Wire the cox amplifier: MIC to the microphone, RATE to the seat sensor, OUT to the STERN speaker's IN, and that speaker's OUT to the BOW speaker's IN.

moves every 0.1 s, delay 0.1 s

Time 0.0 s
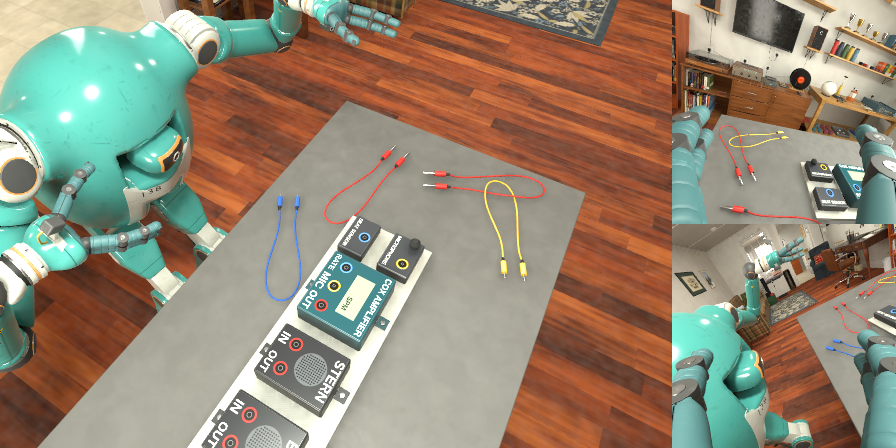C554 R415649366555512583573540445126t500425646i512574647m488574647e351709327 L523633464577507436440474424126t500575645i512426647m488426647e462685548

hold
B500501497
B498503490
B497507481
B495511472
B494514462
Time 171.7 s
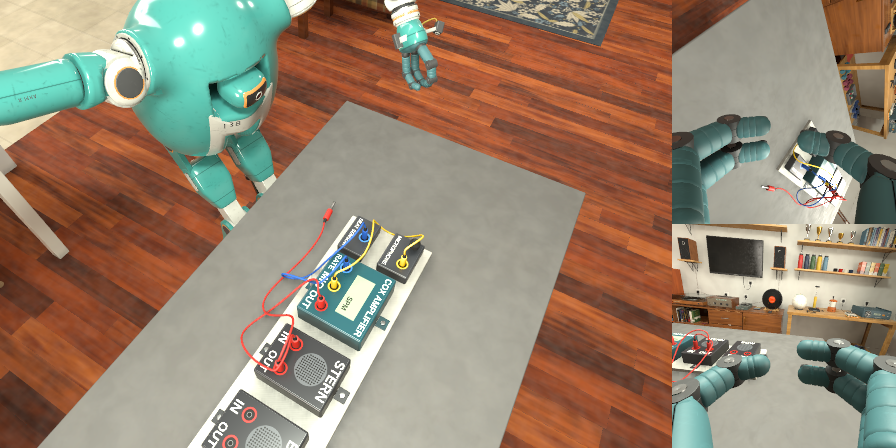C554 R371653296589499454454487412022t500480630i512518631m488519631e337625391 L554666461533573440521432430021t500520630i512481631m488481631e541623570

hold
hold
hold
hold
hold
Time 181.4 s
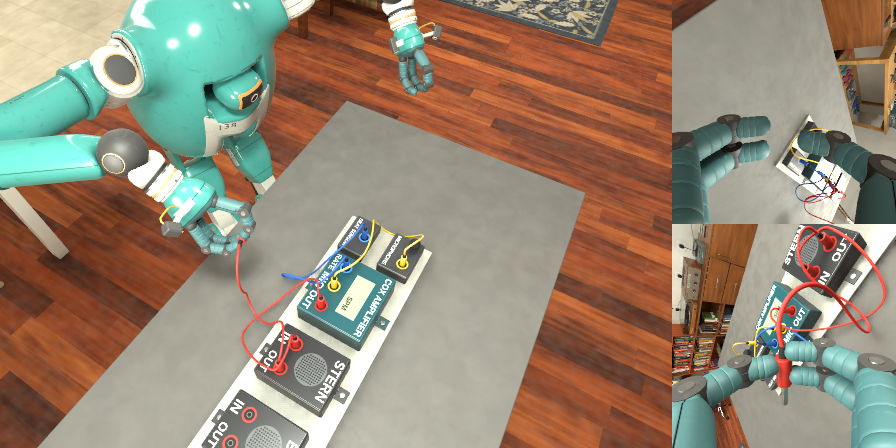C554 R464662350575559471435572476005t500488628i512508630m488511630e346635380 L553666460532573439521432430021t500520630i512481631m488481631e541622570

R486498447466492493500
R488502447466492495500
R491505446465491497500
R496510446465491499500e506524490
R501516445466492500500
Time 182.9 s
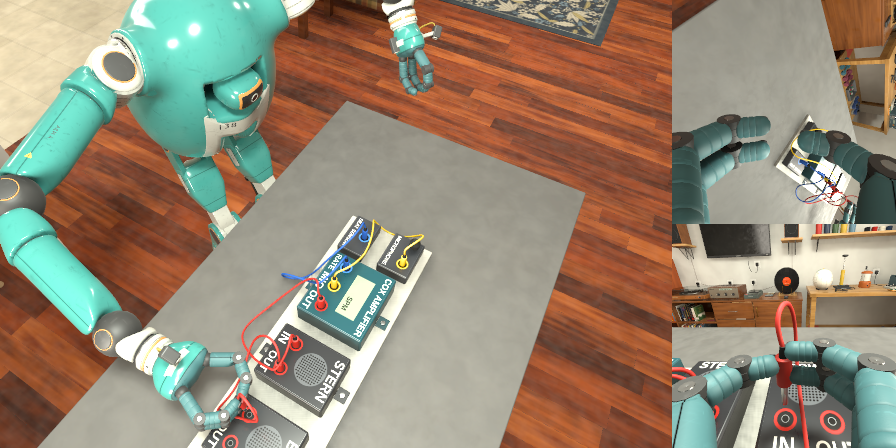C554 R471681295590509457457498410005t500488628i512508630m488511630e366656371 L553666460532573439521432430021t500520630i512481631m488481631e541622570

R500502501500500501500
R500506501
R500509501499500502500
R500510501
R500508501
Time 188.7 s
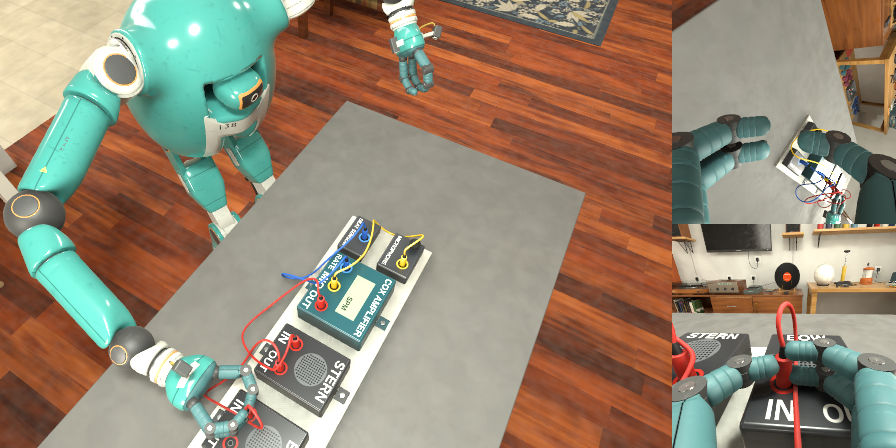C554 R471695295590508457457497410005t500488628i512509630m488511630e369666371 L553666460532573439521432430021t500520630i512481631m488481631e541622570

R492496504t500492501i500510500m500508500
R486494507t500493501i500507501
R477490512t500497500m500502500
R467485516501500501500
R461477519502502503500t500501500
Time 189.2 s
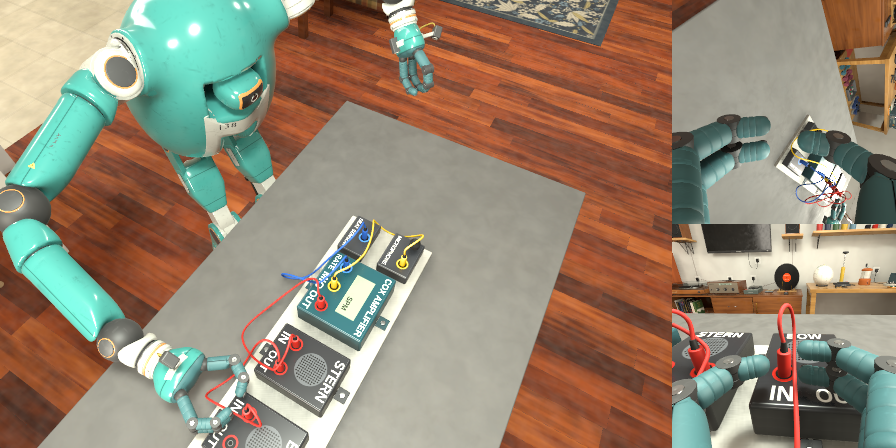C554 R463691299590508457457497410023t500479629i512519630m488519630e356661375 L553666460532573439521432430021t500520630i512481631m488481631e541622570

R461471520504504505500
R470470517507506509500
R481471512510508512500
R487475509510509512500
R491481506507507509500
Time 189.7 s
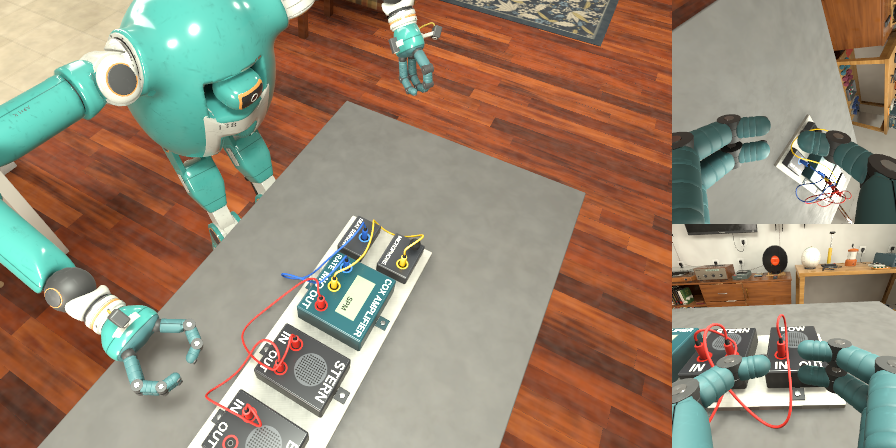C554 R446676307582527449447500415022t500480629i512519630m488519630e342636383 L553666460532573439521432430021t500520630i512481631m488481631e541622570

R493487503505506507500e501476505
R495486501506506507500e501482504
R497480502508508509500
R499476503509510512500
R500474502508510512500
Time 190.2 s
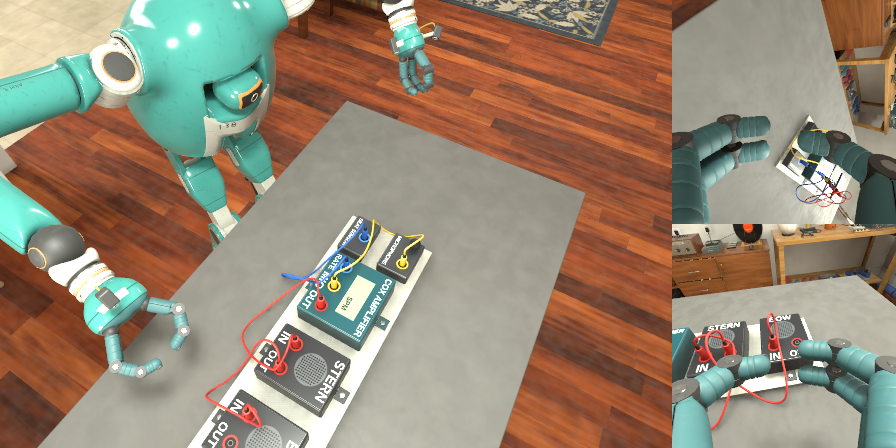C554 R443667308568546443435501424022t500480629i512519630m488519630e343627385 L553666460532573439521432430021t500520630i512481631m488481631e541622570

R500474501507509510500
R500476500506508508500
R500479500505506507500
R501484500503504505500
R500490499
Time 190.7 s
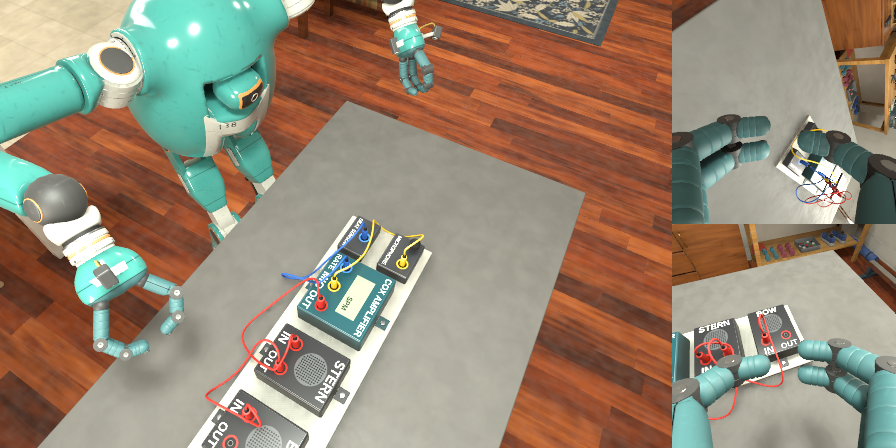C554 R442654309551563441425498434022t500480629i512519630m488519630e349629380 L553666460532573439521432430021t500520630i512481631m488481631e541622570

R500496499501501501500
hold
hold
hold
hold
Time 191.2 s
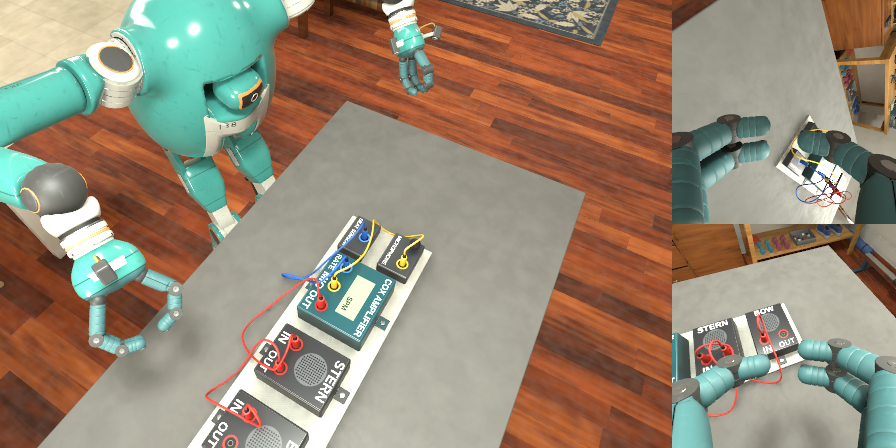C554 R442653309549564441424498435022t500480629i512519630m488519630e349629380 L553666460532573439521432430021t500520630i512481631m488481631e541622570

hold
hold
hold
hold
hold
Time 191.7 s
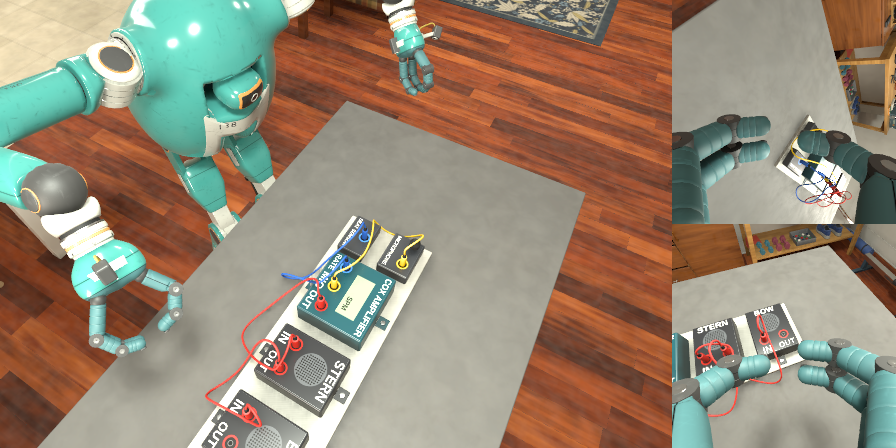C554 R442653309549564441424498435022t500480629i512519630m488519630e349629380 L553666460532573439521432430021t500520630i512481631m488481631e541622570

hold
hold
hold
hold
hold
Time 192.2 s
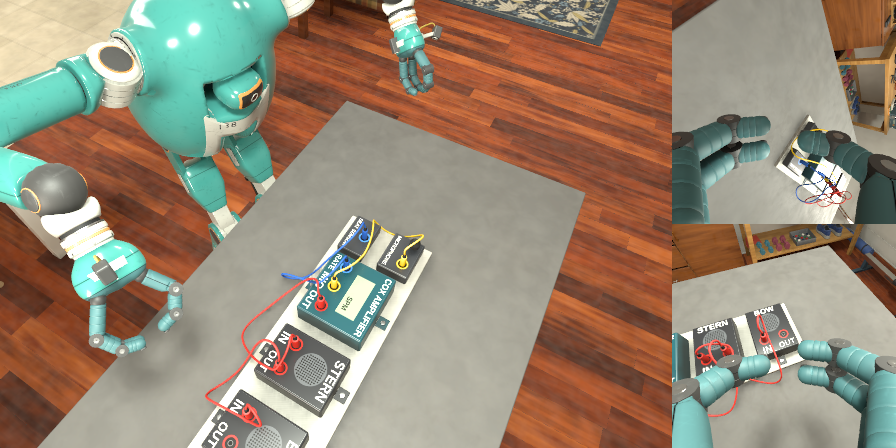C554 R442653309549564441424498435022t500480629i512519630m488519630e349629380 L553666460532573439521432430021t500520630i512481631m488481631e541622570

done
